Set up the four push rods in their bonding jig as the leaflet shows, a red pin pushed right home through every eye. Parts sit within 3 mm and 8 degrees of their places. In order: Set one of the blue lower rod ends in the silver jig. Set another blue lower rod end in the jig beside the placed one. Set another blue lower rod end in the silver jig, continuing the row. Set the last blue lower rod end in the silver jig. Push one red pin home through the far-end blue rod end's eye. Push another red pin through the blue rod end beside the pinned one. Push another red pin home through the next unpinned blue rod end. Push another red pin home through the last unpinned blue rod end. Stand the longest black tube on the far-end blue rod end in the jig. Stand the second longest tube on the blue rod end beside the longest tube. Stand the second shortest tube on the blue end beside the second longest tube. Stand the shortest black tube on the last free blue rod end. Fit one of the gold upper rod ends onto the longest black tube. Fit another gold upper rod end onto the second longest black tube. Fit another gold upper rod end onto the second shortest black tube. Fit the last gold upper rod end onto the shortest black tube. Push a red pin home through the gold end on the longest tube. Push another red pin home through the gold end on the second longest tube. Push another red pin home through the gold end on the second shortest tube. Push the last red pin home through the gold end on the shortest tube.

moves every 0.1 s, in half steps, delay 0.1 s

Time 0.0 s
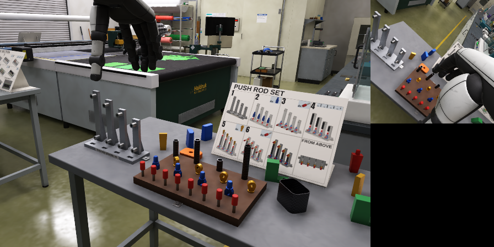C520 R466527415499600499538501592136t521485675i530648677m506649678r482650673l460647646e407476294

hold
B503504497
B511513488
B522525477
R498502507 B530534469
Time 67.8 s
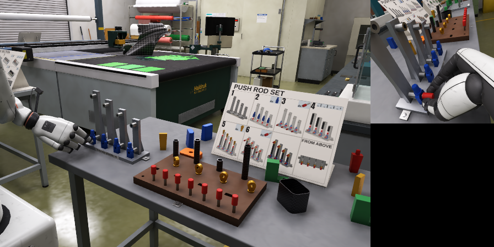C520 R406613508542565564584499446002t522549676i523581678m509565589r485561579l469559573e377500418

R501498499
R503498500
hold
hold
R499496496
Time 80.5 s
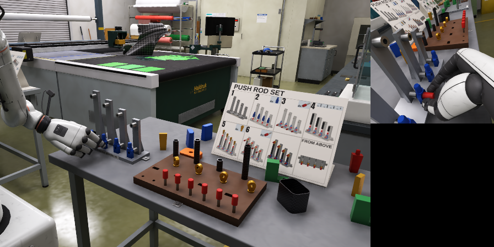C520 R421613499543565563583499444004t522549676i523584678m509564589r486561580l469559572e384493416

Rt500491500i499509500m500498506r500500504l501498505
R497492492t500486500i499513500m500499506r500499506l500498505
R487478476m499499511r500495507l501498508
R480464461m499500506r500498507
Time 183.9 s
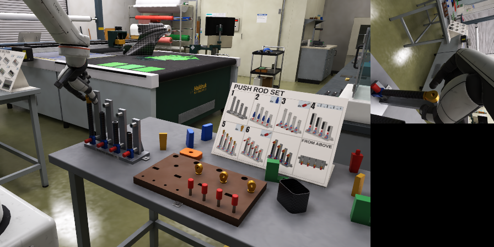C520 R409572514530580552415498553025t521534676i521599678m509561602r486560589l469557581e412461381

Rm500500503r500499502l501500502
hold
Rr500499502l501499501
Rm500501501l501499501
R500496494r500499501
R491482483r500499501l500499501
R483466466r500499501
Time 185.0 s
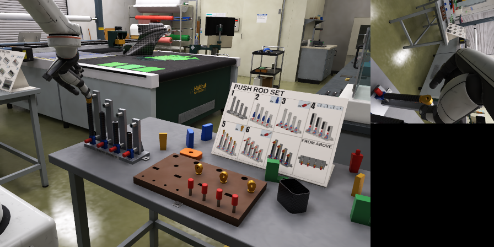C520 R407564503530579553415497553026t521534677i521599678m509562605r486557594l469555585e410456369

R587522436499504499500
R591526435499506499500
R591526435499506499500
R590524436499506499500
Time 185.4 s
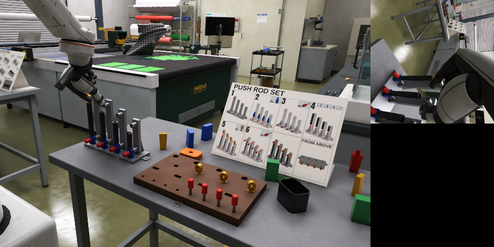C520 R425568489532579553417497555026t521534677i521599678m509562605r486557594l469555585e412454360

R592526436499506499500
R592526436497506497500
R591526441497506497500
R595528445497506497500
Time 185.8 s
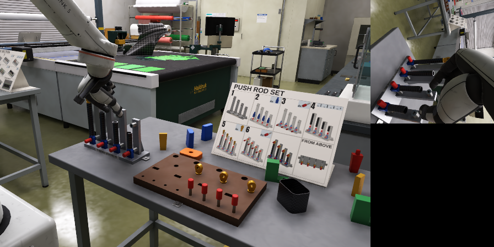C520 R444573476534578552418497558026t521534677i521599678m509562605r486557594l469555585e414454357

R600532452497506497500
R600534460497506497500
R603536469499508496500
R606538474
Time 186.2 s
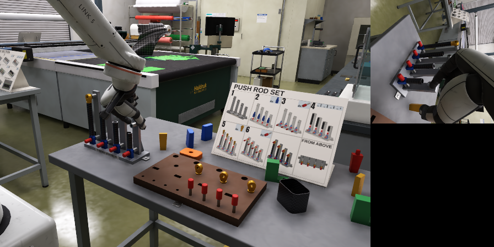C520 R465579466537578551420498560026t521534677i521599678m509562605r486557594l469555585e420455360

R604538479499506499500
R603538480499508499500
R603536480499508496500
R603536477
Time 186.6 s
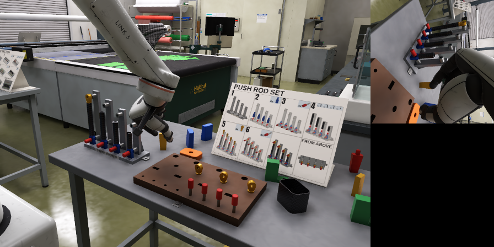C520 R484587463539578550422498563026t521534677i521599678m509562605r486557594l469555585e433459367

R600534474500506497500
R597532472500506497500
R582524473500506497500
R560516475
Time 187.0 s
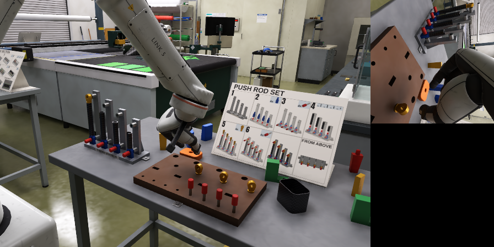C520 R509595457541577548425499566026t521534677i521599678m509562605r486557594l469555585e448466370

R532508484
hold
R499498499500502497500
hold
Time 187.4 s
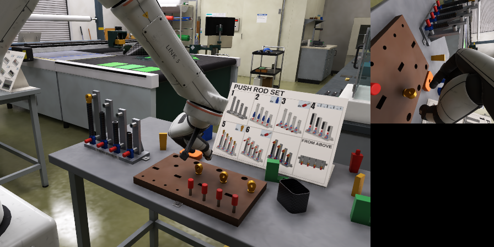C520 R515597454542577548426499567026t521534677i521599678m509562605r486557594l469555585e453469370

hold
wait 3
R497498500
hold
hold
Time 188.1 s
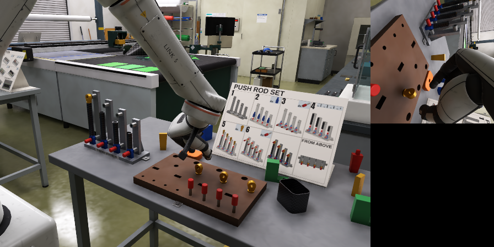C520 R515597454543577547426500567026t521534677i521599678m509562605r486557594l469555585e453469370

hold
R499520499t500505500i500496500
R497540500t500506500
R497544500500502500500i500496500
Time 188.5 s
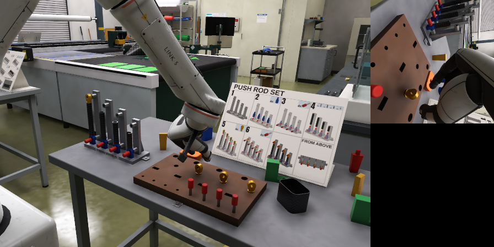C520 R515600454543577547426500567022t522536677i522598678m509562605r486557594l469555585e454470371

R499538499t500505500i500496500
R497532497t500505500i500496500
R499524499t500505500i500496500
R497514497t500504500i500495500
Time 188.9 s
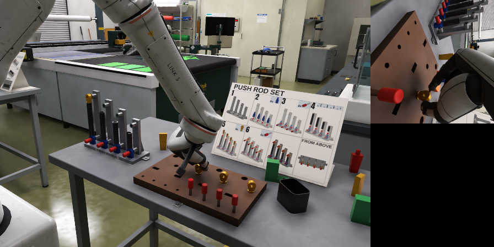C520 R515608455543577547427500568014t522543677i522593678m509562605r486557594l469555585e458474373

Rt500505500i500495500
Rt500505500i500495500
Rt499500500i500495500
Rt500504499i500496499
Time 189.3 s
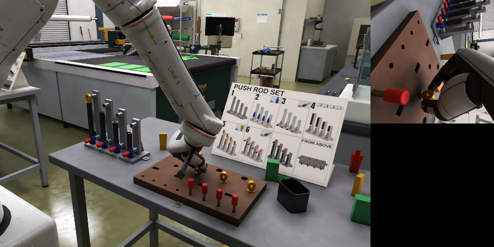C520 R515610454543577547427500568008t522546677i522589679m509562605r486557594l469555585e459475374

Rt501510497i501492497m500500496r500500497l501501497
Rt501516495i502488496r500500496l501501496
Rm500500495r500500496
Ri502487496m500500495r500500496l501501496
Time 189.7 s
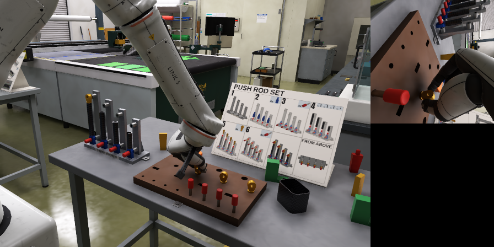C520 R515610454543577547427500568006t522547677i522587678m509562602r486557590l470556581e459475374

Rr500500496
Rm500500496r500501496l501501497
R499496499m500500496r500501496l500501497
R499482499
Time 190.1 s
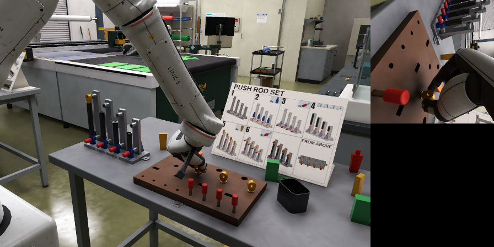C520 R515610454543577547427500568006t521547676i522587678m509563596r486558586l470557577e459475374

R499468499m500500496r499501496l500501497
R499460499
R499458499m500500496r499501497l500501497
R499454499
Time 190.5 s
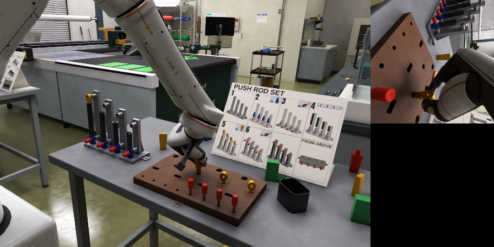C520 R515603455544577547427500568006t521548676i522587678m509563592r486559581l469559574e456472372

R499456499m500501498r500502498
R499470499
hold
hold
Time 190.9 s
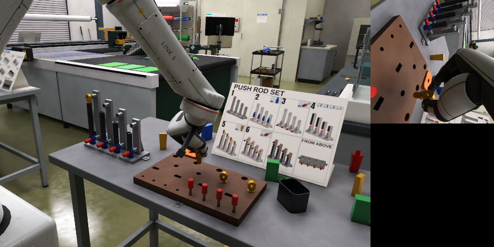C520 R515596454543577547427500568007t521548676i522587678m510564589r486560579l469559572e452468370

hold
R477484498
R452468495500498500500
R431454500501496501500
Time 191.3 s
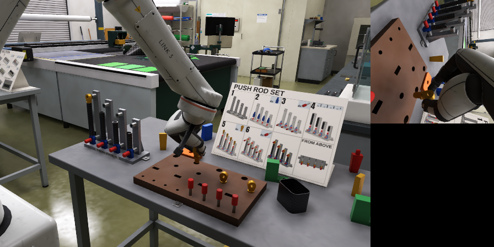C520 R512594454543577547426500568007t521548676i522587678m510564589r486560579l469559572e450467369

R418450510501496501500
R413450521500496503500
R410450527500494503500
R410452530501494504500
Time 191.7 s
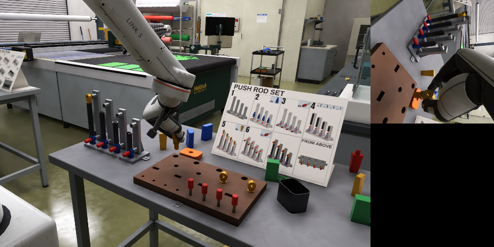C520 R494583457541577548425499566007t521548676i522587678m510564589r486560579l469559572e436460365

R411454531503494503500
R411452531503494503500
R411452531501494504500
R411458534501494504500
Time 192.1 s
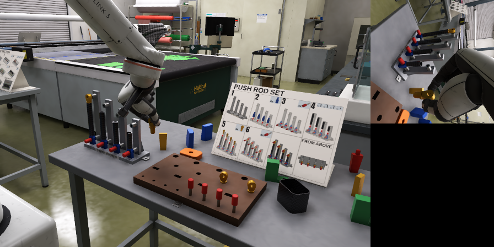C520 R474573464539577550423498563007t521548676i522587678m510564589r486560579l469559572e423455359

R411464539503494503500
R413472544503494503500
R410480549503494503500
R412488554503494503500
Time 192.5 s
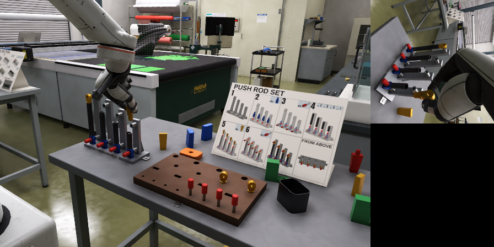C520 R455567474536577552421496561007t521548676i522587678m510564589r486560579l469559572e415454354

R412492556503494503500
R416494555504494504500
R416496555503494506500
R426496556504494504500
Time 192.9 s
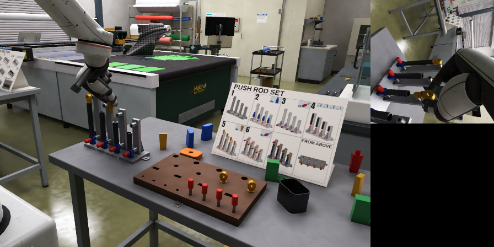C520 R436566486533578553419495558007t521548676i522587678m510564589r486560579l469559572e413454357

R440498559503494503500
R464504560503496503500
R481508560503496503500
R494514541503496503500
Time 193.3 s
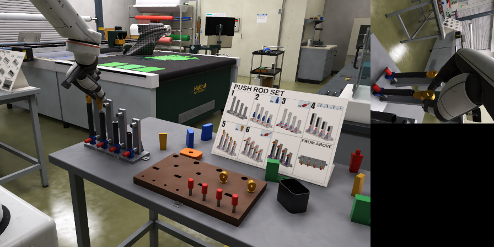C520 R424566499531578554418494556007t521548676i522587678m510564589r486560579l469559572e413455365

R500520520
hold
R503502500
hold
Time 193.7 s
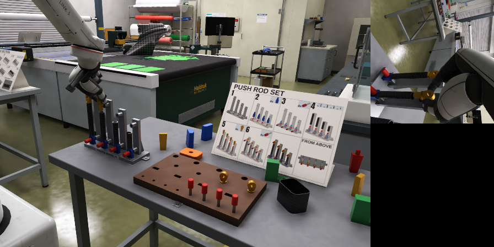C520 R424569504530578555417493555007t521548676i522587678m510564589r486560579l469559572e415457372

hold
hold
R503498497
R504498496
Rt502514496r500501500
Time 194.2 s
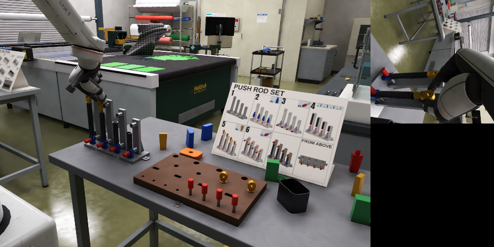C520 R424569504530578556417492555007t521548676i522587678m510564589r486560579l469559572e415457372

hold
hold
R501500499
R503502500501502501500
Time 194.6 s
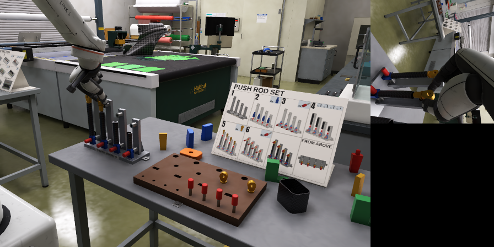C520 R424570503529578556417492555007t522548676i522587678m510564589r486561580l469559572e415457372

R501506499
R500512497
R500514497
R501516499
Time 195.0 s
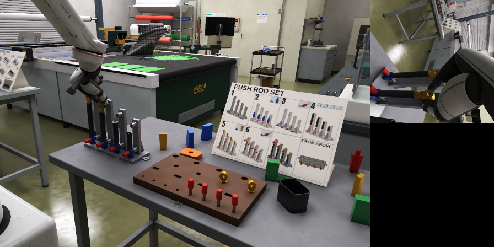C520 R424571504530578556417491556007t522548677i522587678m510564589r486561580l469559572e415458373

R501516499
R501518496
R501510496
R500502497500500500500
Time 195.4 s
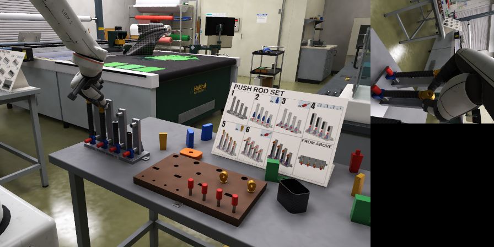C520 R424575504530578556417492555007t522548677i522587678m510564589r486561580l469559572e416459376

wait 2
Rt501510497i501490497
Rt500503499i500497499
Rt500499500i500501500
Rt500499500i500501500
Rt500498500i500501500
Rt501498500i500502500
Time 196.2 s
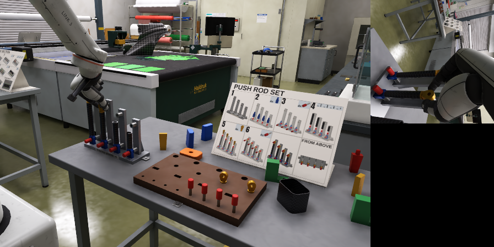C520 R424576504530578556417492556010t521546677i522590678m510564589r486561580l469559572e416459376

Rt501493500i500506500m500499502r500499502l500499502
R496488487t500489500i500510500m500501505r500496505
R484470471i500507500m500499506r500497509l501497507
R484458454m499498511r500499506l501498504
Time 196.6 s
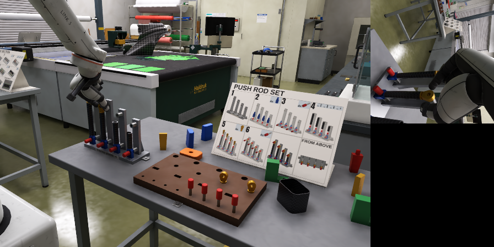C520 R423575502530578556417492555023t522537677i522598678m510564593r486558583l469558574e416458375

R495460439m499498510r500500503l501497505
R523478433499498499500r500500503l501498504
R558504431499496499500m500500503
R584524434499496499500m500501502r500500503l501500502
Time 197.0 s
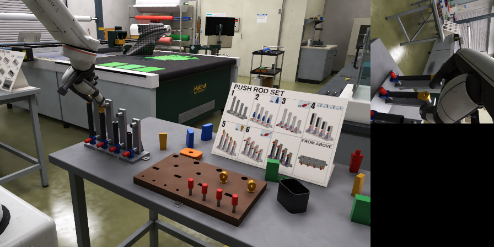C520 R423568491530577556417492555025t521534676i522600678m509561603r486557589l470554581e413454361

R594532435497496497500r500500503l500501502
R594532438497496497500
R594532438496496499500l500501502
R595530442497496497500
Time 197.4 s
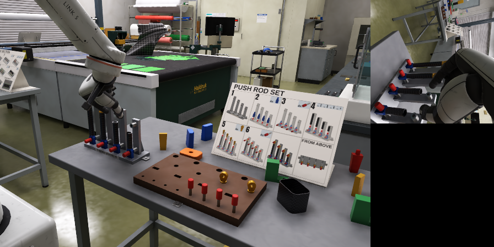C520 R444574476528577558414493551026t521534676i522600678m509562605r486557593l470555584e416454360

R597530446496498496500r500500501
R601530450496498496500
R605528457497498497500
R608526463497496497500
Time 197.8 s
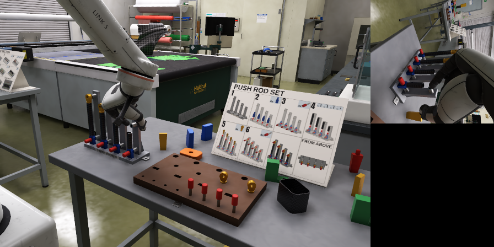C520 R464580465527577559412494548026t521534677i522600678m509562605r486557594l470555585e425456363

R607526465496496496500
R607526465496498496500
R607526465497498497500
R606524466497498497500
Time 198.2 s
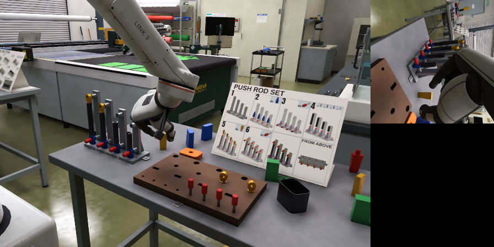C520 R487586458526577559411496545026t521534677i522600678m509562605r486557594l470555585e439461367

R606526466499498496500
R608524466499498496500
R606524466499496496500
R604524465
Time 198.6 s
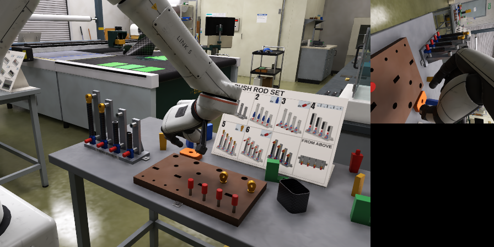C520 R510591451525576560409497541026t521534677i522600678m509562605r486557594l470555585e455470369

R601526462497498497500
R590522465499498496500
R570516471499498496500
R542510480
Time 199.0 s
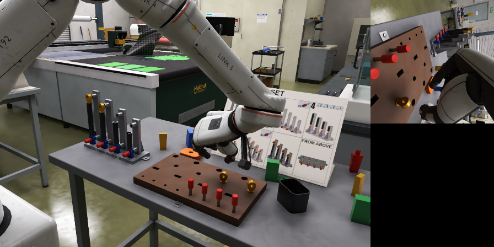C520 R531596444523576560408498538026t521534677i522600678m509562605r486557594l470555585e469481368

R517504491
hold
hold
hold
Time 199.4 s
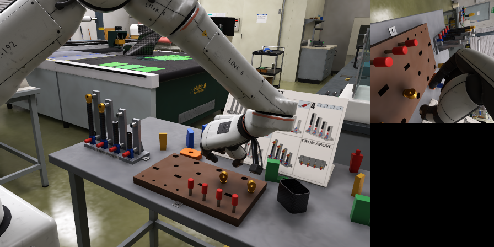C520 R535597442524577560408499538026t521534677i522600678m509562605r486557594l470555585e472484367

hold
hold
R497498500
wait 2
R496496499
hold
R497502500t500503500i499497500
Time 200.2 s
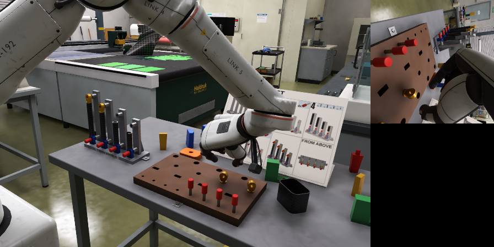C520 R534597442524577559408499539026t521534677i522600678m509562605r486557594l470555585e472484367

R499520499t500505500i499495500
R499536499i500495500
R497540497t500504500i500494500
R496538499t500504500i500494500
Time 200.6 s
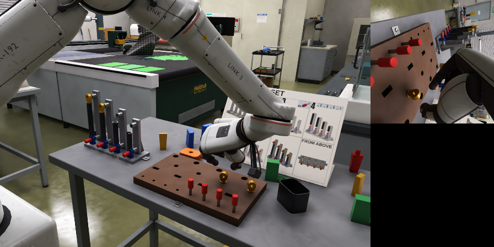C520 R534601442524577559408499539020t521538676i521596678m509562605r486557594l470555585e473486368

R499530499i500494500
R499524499t500504500i500494500
R499512499t500504500i501494500
Rt500504500i501494500
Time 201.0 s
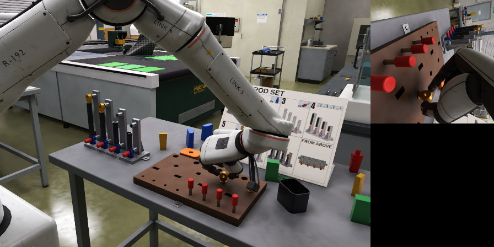C520 R534609442524577559408499538012t522542677i522588678m509562605r486557594l470555585e476490369

Rt499500500i500498499
Rt500505499i500493498m500500499r500500498l500500499
Rt501511497i501489496m500499495r500500496l501500496
Rt501514496i502486496r500500496
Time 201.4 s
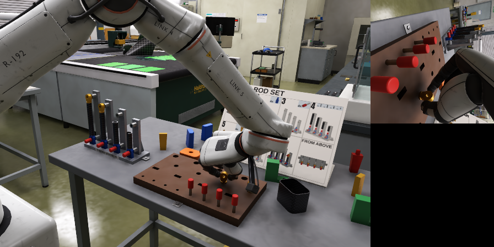C520 R534609442524577559408499539009t521543677i522585678m509562605r486557594l470555584e476490369

Ri502487496m500500495r500500496l501501496
Rt501514496i502486496m500500495r500500496l501501496
Rr499500496
Rm500500496r499501496l500501497
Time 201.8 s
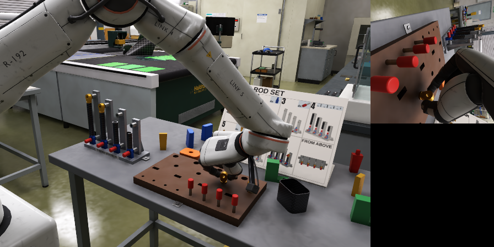C520 R534610442524577559408499539007t522545676i522585678m509562599r486557588l470556579e476490369

Rm500500496r500501496l500501497
R499496499
R499484499m500500496r500501496l500501497
R499470499
